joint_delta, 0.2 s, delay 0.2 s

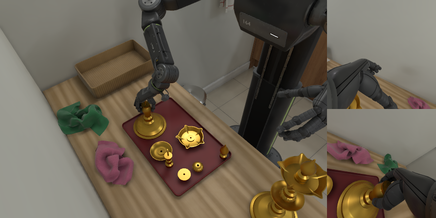R joints 76 35 -109 98 37 -79 118, 532 -174 958, 0 1 -100, 80 -60 -1, 32, tips 13 16 104, 18 61 105, 3 62 105, -10 56 103, -23 57 92. L joints -20 73 43 140 65 -63 101, 446 295 1299, 48 -66 -58, -79 -61 4, 81, tips 13 10 103, 18 -89 104, 3 -89 105, -11 -90 102, -24 -88 86. Torso joints 881. Base. Camera 815 432 1696, -34 -57 -75, -80 59 -8

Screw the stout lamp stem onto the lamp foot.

R507486490491512484527485t502515497i499492498m500494498r500500500l500500500 L500499501500501500498500 B500500500
